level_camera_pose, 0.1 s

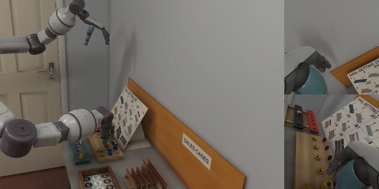R -162 805 1414, 1 100 3, 23 -3 97, 31, tips 22 32 154, 34 84 155, 9 84 155. L -279 301 1807, 0 100 0, -89 0 -45, 119, tips 22 14 152, 30 -130 154, 6 -130 154. Base. Camera 888, 2 34 94, 100 -5 0
R459701603501600503523497597031t500500500i500500500m500500500 L430575702500600500411500455119t500500500i500500500m500500500 B500500500

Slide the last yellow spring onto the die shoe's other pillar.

R460704603500600503523497597025t500504500i500497500m500495500
